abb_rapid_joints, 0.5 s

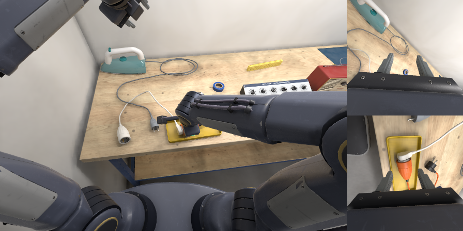R joints -69 22 -34 123 -28 36 132, 372 -47 102, 35 -1 -93, 91 24 34, 61. L joints -32 11 -1 76 -35 56 76, 552 110 425, 76 -12 -64, 40 -68 61, 56. Torso joints 525. Camera 44 1 629, 58 1 -82, 1 -100 0
T_ROB_R: MoveAbsJ [-69.3,22.3,-34.5,123.2,-28.1,36.4,132.4], vmax, fine, tool0;
T_ROB_R: g_MoveTo 60.8;
T_ROB_L: MoveAbsJ [-32.4,11.0,-1.4,76.2,-35.4,55.7,75.6], vmax, fine, tool0;
T_ROB_L: g_MoveTo 56.4;
Set_torso [525.2];

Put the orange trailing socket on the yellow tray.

T_ROB_R: MoveAbsJ [-77.2,12.3,-34.2,122.1,-29.6,50.0,135.9], vmax, fine, tool0;
T_ROB_L: MoveAbsJ [-32.3,11.1,-1.4,76.2,-35.4,55.7,75.6], vmax, fine, tool0;
